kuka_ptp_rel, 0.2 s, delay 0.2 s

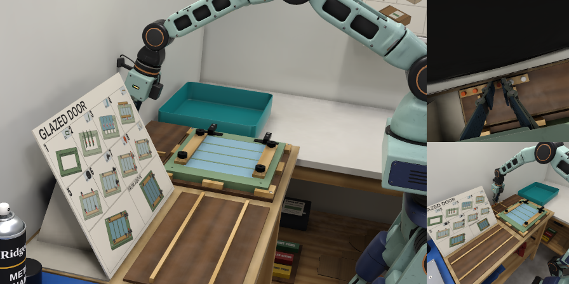R joints -2 57 -3 66 3 41 -1, 740 8 902, 28 0 -96, 0 -100 0, 21. Torso joints 393. Base. Camera 198 1592 1534, 18 -92 -35, -97 -22 9

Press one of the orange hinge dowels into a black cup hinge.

PTP_REL {A1 0.01, A2 0.72, A3 0.03, A4 -0.15, A5 0.01, A6 -0.55, A7 0.00}
